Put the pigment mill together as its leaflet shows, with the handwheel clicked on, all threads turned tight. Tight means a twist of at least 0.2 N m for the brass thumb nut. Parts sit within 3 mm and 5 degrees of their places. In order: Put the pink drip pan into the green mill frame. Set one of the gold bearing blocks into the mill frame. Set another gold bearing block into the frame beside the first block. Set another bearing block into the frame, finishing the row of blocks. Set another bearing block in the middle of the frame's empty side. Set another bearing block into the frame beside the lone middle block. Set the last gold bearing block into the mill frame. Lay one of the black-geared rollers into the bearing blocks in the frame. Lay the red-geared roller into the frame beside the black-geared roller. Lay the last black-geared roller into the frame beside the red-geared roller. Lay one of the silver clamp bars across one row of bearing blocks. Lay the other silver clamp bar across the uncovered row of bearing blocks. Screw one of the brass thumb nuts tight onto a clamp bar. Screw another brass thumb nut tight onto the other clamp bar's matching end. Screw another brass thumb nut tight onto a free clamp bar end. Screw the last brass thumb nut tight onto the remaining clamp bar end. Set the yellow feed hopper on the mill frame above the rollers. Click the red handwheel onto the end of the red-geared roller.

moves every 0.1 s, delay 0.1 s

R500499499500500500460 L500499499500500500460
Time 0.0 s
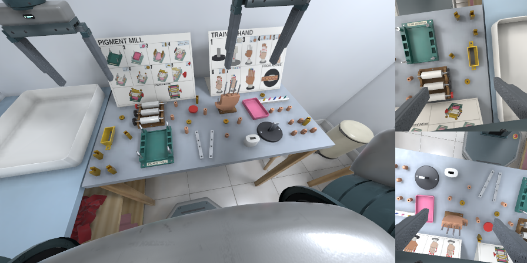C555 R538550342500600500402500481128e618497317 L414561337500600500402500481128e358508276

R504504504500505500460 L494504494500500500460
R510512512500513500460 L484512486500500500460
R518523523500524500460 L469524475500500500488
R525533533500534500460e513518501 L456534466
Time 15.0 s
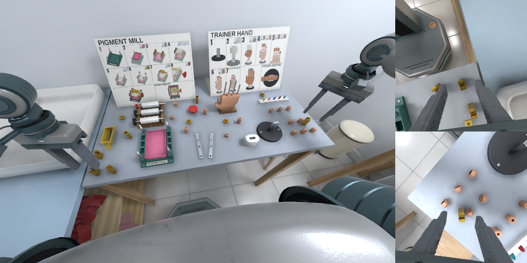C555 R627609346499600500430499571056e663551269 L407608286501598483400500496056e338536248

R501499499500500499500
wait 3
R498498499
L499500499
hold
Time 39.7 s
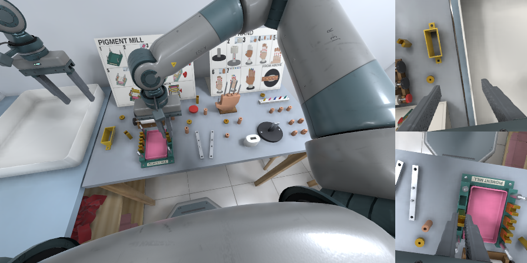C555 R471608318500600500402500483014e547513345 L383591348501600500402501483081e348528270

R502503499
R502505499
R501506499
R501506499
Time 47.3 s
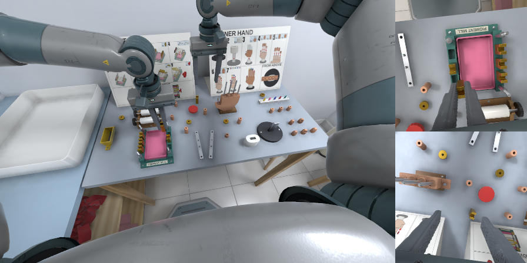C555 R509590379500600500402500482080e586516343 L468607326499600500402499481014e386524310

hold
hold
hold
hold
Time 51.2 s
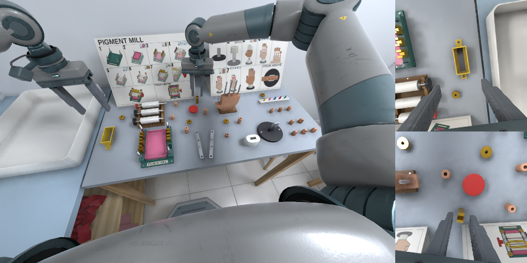C555 R499611383500600500400500503032e576526348 L396592336501600500401501483080e346528265

L443495507
L464496505
hold
hold
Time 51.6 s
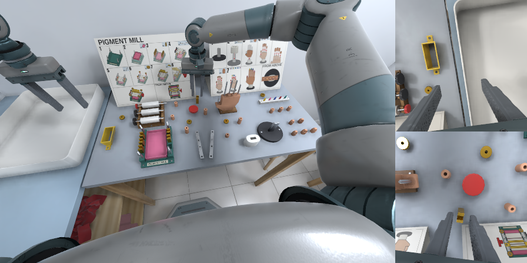C555 R500611383500600500400500503032e576526348 L379591339501600500402501483080e344530261

hold
hold
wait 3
L502498500
hold
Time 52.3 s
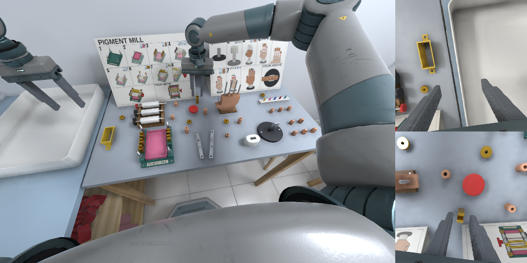C555 R500611383500600500400500503032e576526348 L378590339500600501402500483080e344530261

hold
hold
R501508500
R501517500500500499500
R501524500
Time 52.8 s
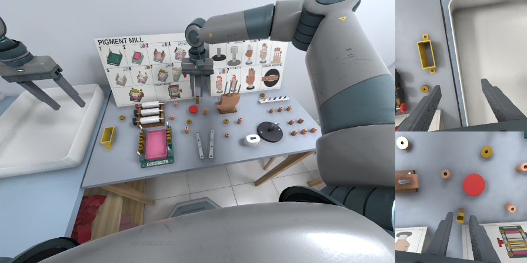C555 R500614383500600500400500503032e576527348 L378590339500600501402500483080e344530261

R501523501
R501517500 L501499499
R502511500
hold
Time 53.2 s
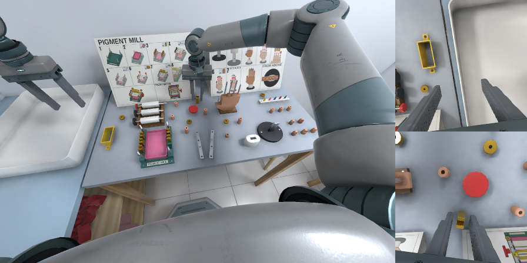C555 R500619383501600500400501503032e575531349 L378590339500600501402500483080e344530261

R501502499500500500468
R501500499
hold
hold
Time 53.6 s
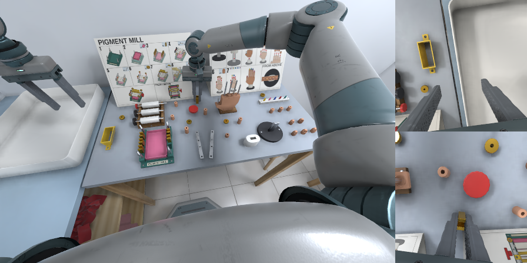C555 R500620383501600500400501503014e575531349 L378590339500600501402500483080e344530261

R501497499
R500487496
R498475490
R492466477500499501500
R487464463500497500500e498475495
R482467449500496500500e495475495
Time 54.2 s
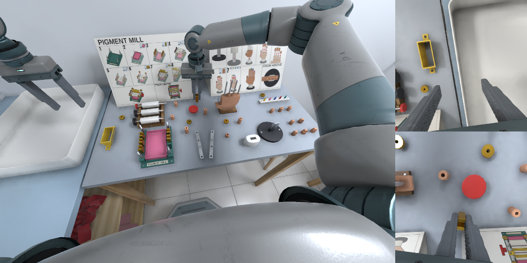C555 R498613380500600500400500502014e575526348 L378590339500600500402500483080e344530260

R478470440499495500500e491474495
R476474432499494500500e487476495
R474476428499494500500e482477495 Le501496503
R474477426499494500500e478477495
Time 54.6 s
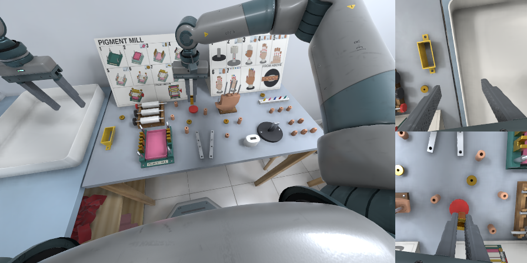C555 R490603359501600501400501496014e572518346 L378590339500600500402500483080e344530261

R474476425499494500500e474477495
R473477425499493500500e469476494
R473477425499493500500
R474481427499494500500
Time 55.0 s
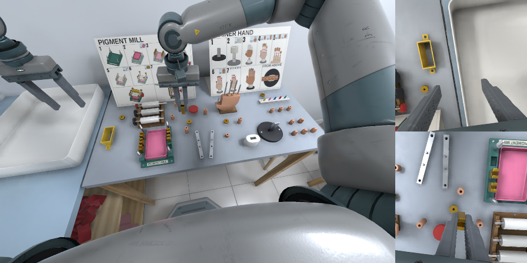C555 R483597339501600501401501490014e564509344 L378590339500600501402500483080e344529261

R476486431499495500500
R479498438499496500500
R482511448499496501500e463498497
R488528463e469509501
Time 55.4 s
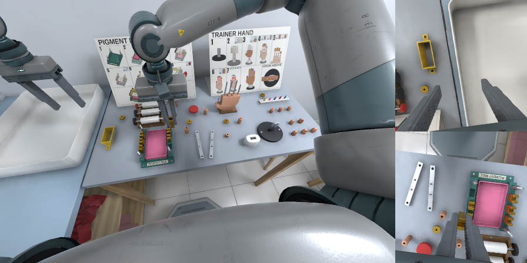C555 R476594319501600501401501484014e552505342 L378590339500600501402500483080e344529261

R493539477
R498543488
R500539494
R501527497
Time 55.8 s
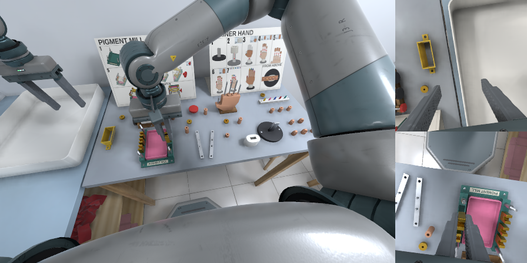C555 R473607311500600500402500483014e546511344 L378590339500600501402500483080e344529261

hold
hold
R501501499
hold
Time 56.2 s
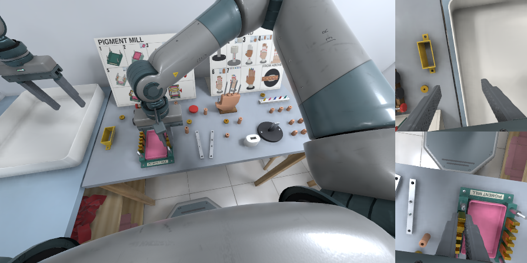C555 R473611311500600500402500483014e545513345 L378590339500600501402500483080e344529261

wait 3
R501499500
hold
hold
R502500499
R502502499
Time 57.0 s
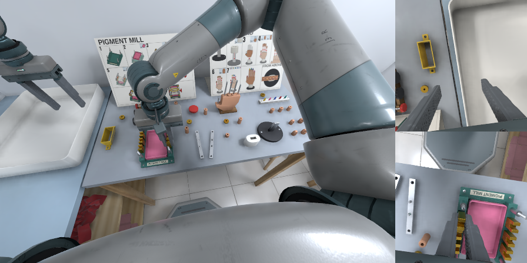C555 R473611311500600500402500483014e545513345 L378590339500600501402500483080e344529261

R501504499501500500500
R501506499
R501506499
R501507499
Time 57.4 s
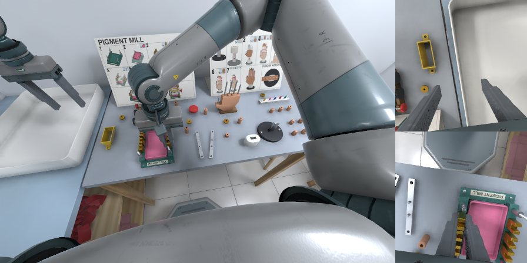C555 R473613311500600500402500483014e544514345 L378590339500600501402500483080e344529261

R501507499
R501507499
R501506499
hold
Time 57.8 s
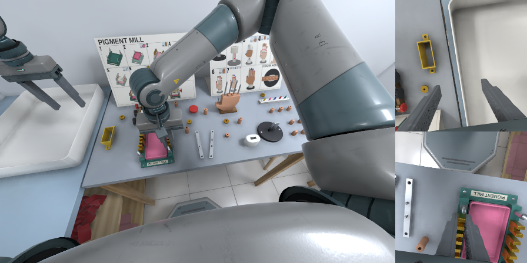C555 R473615311500600500402500483014e543516346 L378590339500600501402500483080e344529261

hold
hold
R501500499500500500510
R501499499
hold
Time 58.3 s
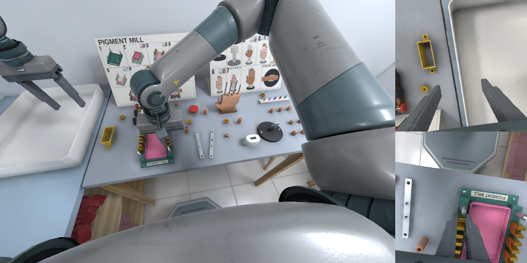C555 R473615311500600500402500483024e543516346 L378590339500600501402500483080e344529261

R501496500
R501485500
R500473503e507484496
R496468517e511483496
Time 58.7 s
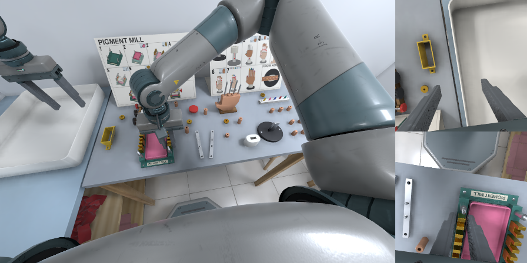C555 R473613311500600500402500483024e544514345 L378590339500600501402500483080e344529261

R491470534500500500540e512489498
R485480553500500500540e510502502
R480490565499500500540e504512505
R474499570500501500535
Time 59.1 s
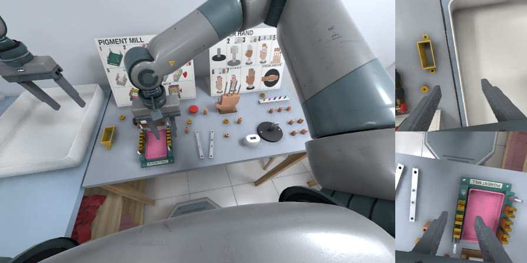C555 R470605322500600500402500483077e547513345 L378590339500600501402500483080e344529261

R466503568
R455505555501500501500
R446507540
R449510525501500501500
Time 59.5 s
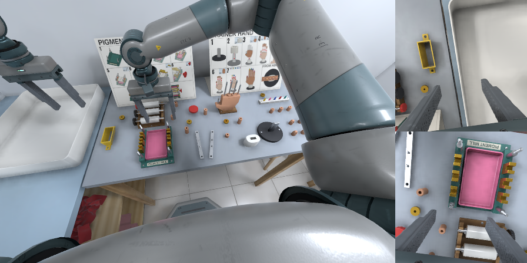C555 R458606341500600499401500483099e539520346 L378590339500600501402500483080e344529261

R459513514
R475511506
R487507502
hold
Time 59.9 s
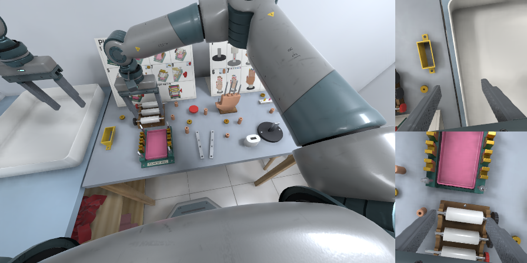C555 R446610346500600499401500483099e529524345 L378590339500600501402500483080e344529261

hold
hold
hold
R502508499500499500500
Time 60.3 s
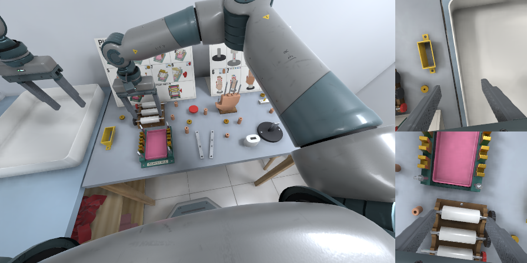C555 R445610347500600500401500483099e528524344 L378590339500600501402500483080e344529261

R502516500e497509501
R502518500
R501513500
R501506500
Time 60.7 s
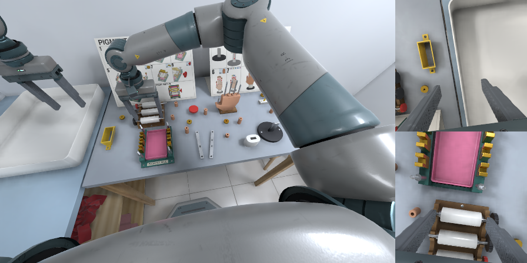C555 R445615347500600499402500482099e528526345 L378590339500600501402500483080e344529261

hold
hold
R502499499500500500460
R501499499500500500460
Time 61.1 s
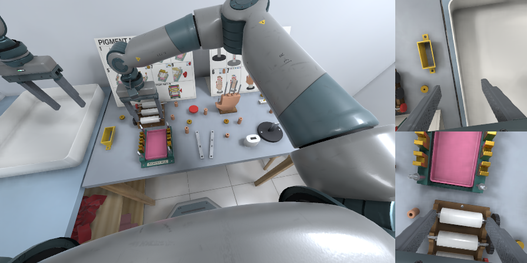C555 R445616347500600500402500482090e528527345 L378590339500600501402500483080e344529261

R501499499500500500460
R501499499500500500490
R501496499501500500490
R501485499501500500490
R501471499
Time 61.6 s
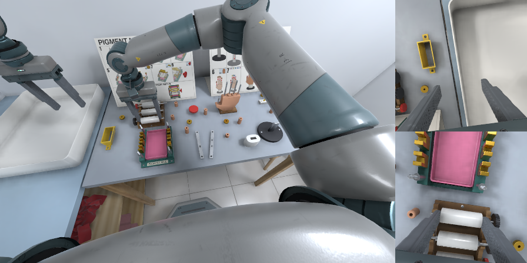C555 R445615347500600500402500482082e528526345 L378590339500600501402500483080e344529261

R502454498
R504444494
R510442482
R516449469e516466493
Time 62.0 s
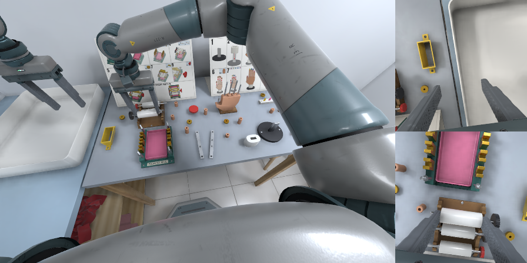C555 R446600345500600500402500482082e530518343 L378590339500600501402500483080e344529261

R524465453e520469494
R529484444499500500500e520477496
R528507447e514491500
R523525457e507503503
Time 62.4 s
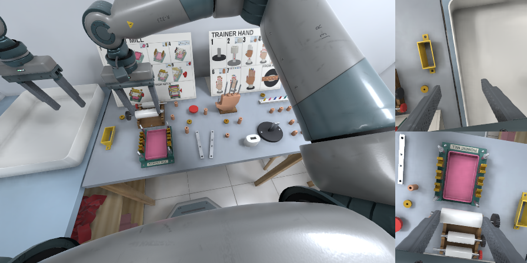C555 R453593331500600501402500482082e536509342 L378590339500600501402500483080e344529261

R515535472
R509536484
R504525492
hold
